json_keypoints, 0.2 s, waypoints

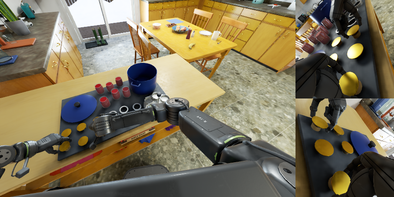R 353 226 40, 1 1 -100, 57 82 2, 30, tips 13 11 105, 13 70 106, 5 37 61, -8 34 55, -18 33 49. L 303 391 40, 1 -1 -100, -77 64 -2, 30, tips 13 -11 105, 13 -70 106, 5 -37 61, -8 -34 54, -18 -33 49. Base. Camera 127 -6 583, 62 -8 -78, -12 -99 0
{"right": {"points": [351.6, 224.5, 160.3, 338.5, 205.6, 39.9, 367.0, 246.4, 40.7], "thumb": [12.8, 11.0, 104.6], "index": [12.6, 69.9, 105.7], "middle": [5.1, 36.7, 60.9], "ring": [-8.2, 33.5, 54.7], "little": [-18.0, 32.7, 49.3]}, "left": {"points": [301.5, 392.3, 159.7, 284.0, 406.8, 39.2, 322.0, 374.9, 40.1], "thumb": [12.8, -11.0, 104.6], "index": [12.9, -69.7, 105.7], "middle": [5.2, -36.8, 60.9], "ring": [-8.2, -33.8, 54.3], "little": [-17.9, -32.7, 49.0]}, "base": [0.0, 0.0, 0.000]}

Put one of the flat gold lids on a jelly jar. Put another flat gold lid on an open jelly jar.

{"right": {"points": [464.5, 149.8, 205.0, 450.2, 133.0, 84.6, 483.0, 169.1, 85.5], "thumb": [12.7, 11.9, 104.5], "index": [12.7, 69.2, 105.7], "middle": [5.1, 36.6, 61.3], "ring": [-8.2, 33.6, 54.6], "little": [-17.8, 32.7, 49.1]}, "left": {"points": [416.5, 358.0, 201.4, 399.9, 370.6, 80.9, 436.3, 340.3, 82.0], "thumb": [12.7, -11.9, 104.5], "index": [13.0, -69.0, 105.7], "middle": [5.2, -36.7, 61.2], "ring": [-8.2, -34.0, 55.0], "little": [-17.3, -32.5, 49.8]}, "base": [0.1, 0.2, 0.000]}
